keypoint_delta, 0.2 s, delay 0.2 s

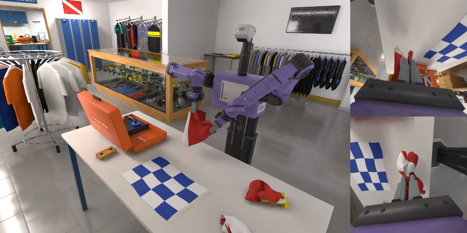R 133 459 1113, 0 100 0, 64 0 77, 10. L 232 539 1014, -43 83 35, -63 0 -78, 6. Base. Camera 776, 1 41 91, 100 -2 0

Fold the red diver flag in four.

R511512511503500504498500497 L504453509537520488531520477 B500500500
